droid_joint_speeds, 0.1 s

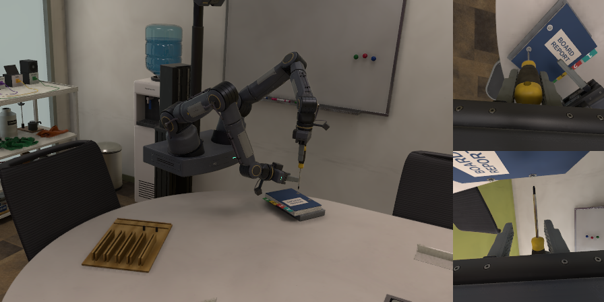R joints 1 62 -1 103 99 51 11, 505 39 136, 29 91 -30, -95 31 0, 46. L joints 3 45 30 88 -44 66 -115, 508 98 213, 0 0 -100, 36 -93 0, 31. Torso joints 542. Base. Camera 1500 -1588 836, -61 73 -30, 76 65 5

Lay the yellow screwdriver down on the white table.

[0.04, -0.03, 0.15, 0.13, 0.17, 0.40, -0.17, 0.58, -0.18, -0.09, -0.28, -0.03, 0.25, -0.07, 1.41, 1.00, -0.005, 0.000, 0.000, 0.00]
